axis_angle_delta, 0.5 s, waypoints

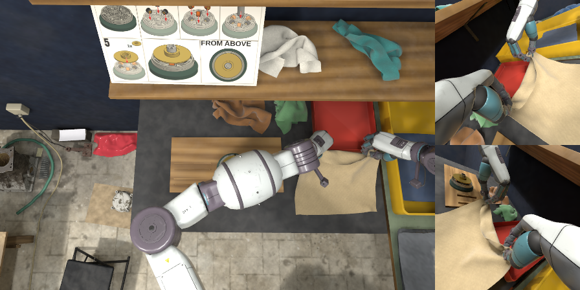R 814 -109 135, 0 0 -100, 58 81 0, 0, tips 22 54 150, 31 71 154, 6 68 152. L 776 102 140, 0 0 -100, -83 56 0, 0, tips 22 -56 150, 30 -68 153, 6 -69 152. Base. Camera 458 383 1209, 25 5 -97, 19 -98 0

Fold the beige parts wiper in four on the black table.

right position: -1.8 -0.5 -1.1; rotation: 0.00 -0.12 0.99 0.7; thumb: 0.2 1.1 -0.4; index: -0.1 -1.0 -0.4; middle: 0.0 -0.1 0.0
left position: -2.4 -0.5 -1.1; rotation: 0.27 -0.92 0.27 0.1; thumb: 0.2 -1.0 -0.4; index: 0.0 0.9 -0.3; middle: 0.0 0.2 -0.1
base: 0.0 0.0 0.0
